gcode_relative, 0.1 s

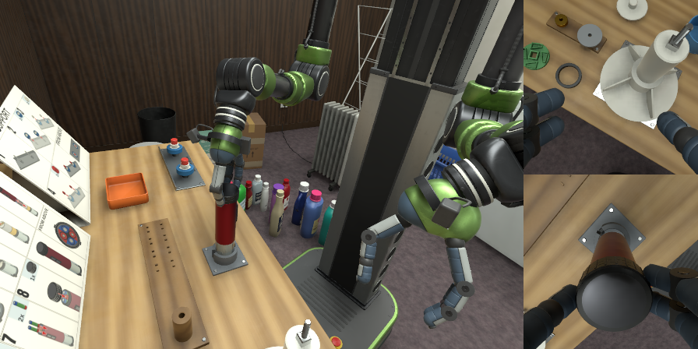R 509 -80 203, 0 0 -100, -84 -54 0, 45, tips 0 -30 145, 12 32 146, -12 32 147. L 511 290 259, 52 8 -85, 16 -99 0, 69, tips 0 44 146, 12 -43 147, -12 -43 147. Base. Camera 826 335 573, -61 -60 -52, -74 67 8

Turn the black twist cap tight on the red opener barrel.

T1 G91 G1 X0.0 Y0.0 Z0.0 A0.0 B0.0 C0.0 S30.0
T2 G91 G1 X0.0 Y0.0 Z0.0 A0.0 B0.0 C0.0 S70.0
